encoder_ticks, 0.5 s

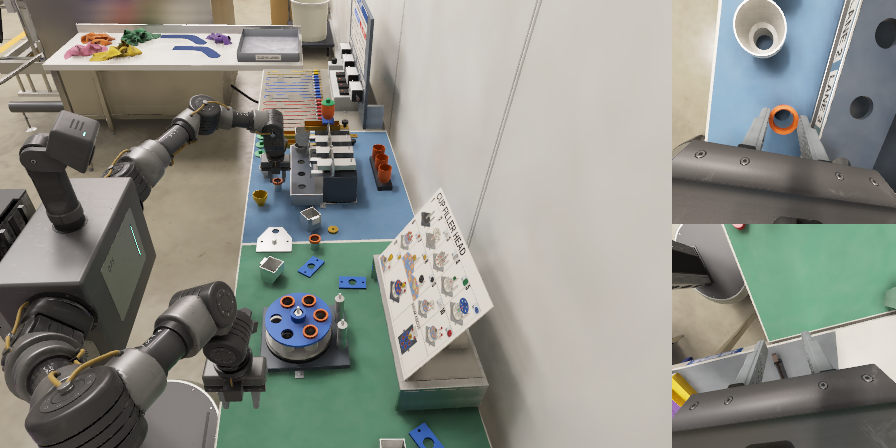R joints 134 44 -121 130 -72 25 -96, 411 -300 1018, 0 0 -100, 100 -5 0, 48. L joints 110 68 -131 68 -72 0 -1, 449 729 854, 0 26 -97, 100 0 0, 39. Torso joints 671. Base. Camera 538 -779 1869, 8 77 -64, 100 -8 3
3578,2549,677,3528,1226,2332,957,48,3300,2824,556,2817,1234,2051,2040,39,671,0,0,2048

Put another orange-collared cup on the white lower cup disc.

3576,2549,676,3527,1227,2331,956,48,3474,2831,537,3009,1088,2024,2146,29,672,0,0,2048
